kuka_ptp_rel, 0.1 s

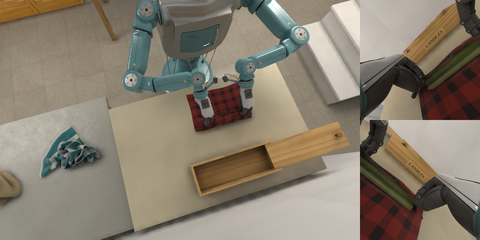R joints 84 31 -76 115 27 -89 76, 585 -90 892, 24 0 -97, 97 0 24, 0, tips 16 43 123, 21 56 125, 4 54 124. L joints 92 32 -84 113 33 -85 80, 589 90 892, 22 0 -98, -98 0 -22, 0, tips 16 -42 122, 21 -56 124, 5 -56 124. Torso joints 196. Base. Camera 802 -281 1812, -26 7 -96, 27 96 0

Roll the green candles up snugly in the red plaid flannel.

R: PTP_REL {A1 -0.10, A2 0.20, A3 0.02, A4 0.31, A5 -0.03, A6 -0.08, A7 0.06}
R: SET_thumb({thumb_x -0.6, thumb_y -2.4, thumb_z 0.3})
R: SET_index({index_x 0.9, index_y 1.0, index_z 1.0})
R: SET_middle({middle_x 0.0, middle_y 1.4, middle_z 1.0})
L: PTP_REL {A1 -0.08, A2 0.00, A3 0.00, A4 0.42, A5 -0.10, A6 -0.34, A7 0.23}
L: GRIP(0.4)
L: SET_thumb({thumb_x 0.0, thumb_y 1.2, thumb_z 1.5})
L: SET_index({index_x -0.8, index_y -1.8, index_z 1.0})
L: SET_middle({middle_x 0.0, middle_y -1.1, middle_z 0.0})
